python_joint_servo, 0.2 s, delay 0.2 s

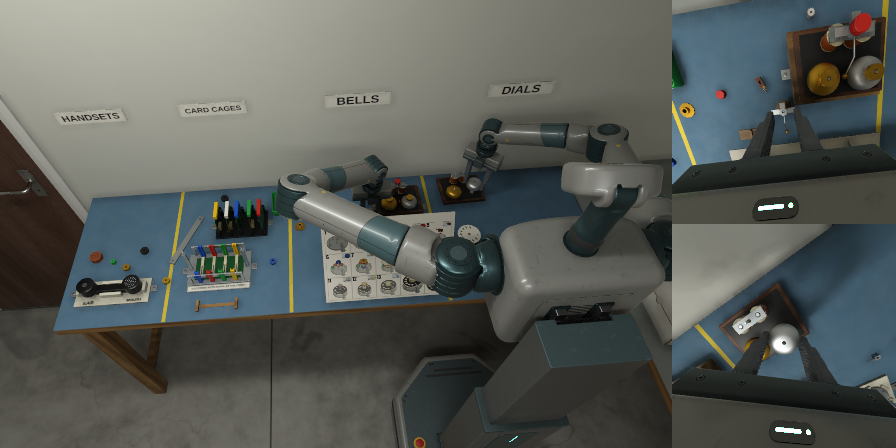R joints 80 15 -102 73 -96 73 -79, 676 -54 77, 0 0 -100, -65 -76 0, 57. L joints 88 58 -115 110 -106 62 -123, 559 359 98, 11 0 -99, 0 -100 0, 36. Torso joints 907. Base. Camera -422 523 1421, 58 -3 -81, -7 -100 -2
right.servo_j([1.393, 0.260, -1.787, 1.281, -1.670, 1.271, -1.382])
right.gripper.move(0.057)
left.servo_j([1.541, 1.011, -2.002, 1.918, -1.854, 1.087, -2.146])
left.gripper.move(0.036)
torso.move(0.907)
base.move(0.000, 0.000, 0.000)

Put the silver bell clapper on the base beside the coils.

right.servo_j([1.393, 0.260, -1.787, 1.283, -1.669, 1.272, -1.380])
right.gripper.move(0.047)
left.servo_j([1.540, 0.997, -2.043, 1.902, -1.870, 1.047, -2.135])
